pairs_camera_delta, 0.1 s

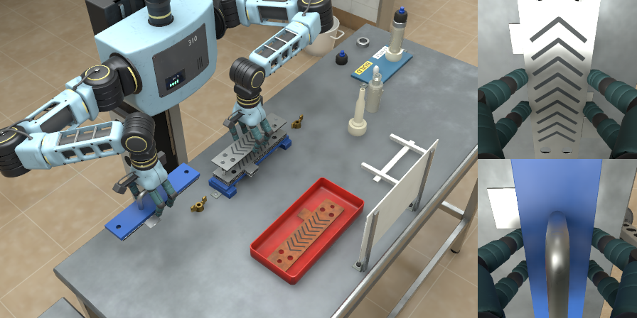R -202 99 1341, 4 69 72, -75 -45 48, 51, tips 18 -33 130, 19 34 131, -19 34 131, -19 -33 131. L 31 -54 1530, 5 70 72, -75 -45 49, 52, tips 18 34 131, 19 -34 131, -19 -34 131, -19 34 131. Base. Camera 1162, -5 -70 -72

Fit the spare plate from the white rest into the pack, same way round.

R: position x=+0 y=-3 z=-3 rotation rx=-0.1 ry=+0.0 rz=+0.0 grip=-15 thumb thumb_x=+0 thumb_y=+24 thumb_z=-6 index index_x=+0 index_y=-41 index_z=-16 middle middle_x=+0 middle_y=-41 middle_z=-16 ring ring_x=+0 ring_y=+40 ring_z=-16 | L: position x=+1 y=+4 z=+5 rotation rx=+0.0 ry=-0.1 rz=-0.1 grip=-15 thumb thumb_x=+0 thumb_y=-16 thumb_z=-3 index index_x=+0 index_y=+28 index_z=-8 middle middle_x=+0 middle_y=+28 middle_z=-8 ring ring_x=+0 ring_y=-28 ring_z=-7 | base forward=+0 left=+0 turn_left=+0.0
